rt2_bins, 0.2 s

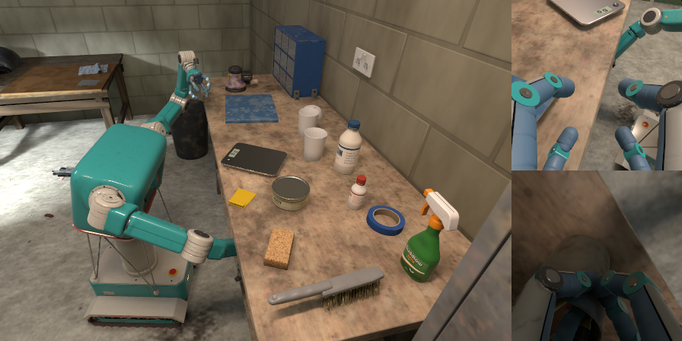R 564 -142 347, 14 1 -99, -40 92 -4, 1, tips 0 -7 120, 0 0 116, 0 7 119, -11 0 121. L 329 340 1032, 42 -76 -50, -43 -65 62, 54, tips 0 33 123, 34 0 123, 0 -34 123, -33 0 123. Camera 591 -1010 1559, -1 82 -58, 100 2 1

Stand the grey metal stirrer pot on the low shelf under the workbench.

0 134 129 123 128 128 128 255 128 128 128 128 128 128 128 128 128 128 128 128 128 128 128 128 128 128 147 128 128 128 128 128 128 128 128 128 128 128 128
